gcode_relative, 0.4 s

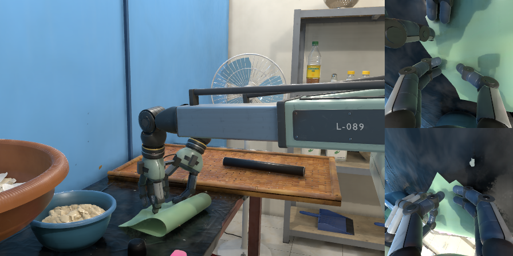R 674 -112 25, 28 47 -84, -73 -46 -50, 15, tips 0 -17 145, 12 16 146, -12 16 147. L 700 -36 26, 11 -13 -99, -76 63 -16, 28, tips 0 23 145, 12 -22 147, -12 -22 146. Camera 256 808 415, 35 -92 -18, -93 -36 0

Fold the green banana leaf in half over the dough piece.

T1 G91 G1 X-0.2 Y0.1 Z-2.4 A0.0 B0.0 C0.0 S15.7
T2 G91 G1 X6.0 Y12.8 Z-0.4 A2.2 B-0.2 C0.2 S38.8
T2 M100 (thumb) 0.0 3.8 0.0
T2 M100 (index) 0.0 -3.9 0.1
T2 M100 (middle) 0.0 -4.9 0.1
